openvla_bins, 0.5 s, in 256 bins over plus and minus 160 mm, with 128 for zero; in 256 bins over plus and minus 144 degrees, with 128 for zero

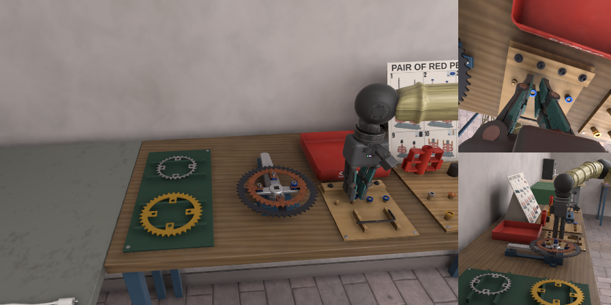R 315 91 791, 2 84 54, 100 -5 5, 14. Camera 558, -2 -84 -55

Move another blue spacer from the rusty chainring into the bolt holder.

126 132 130 128 128 128 1
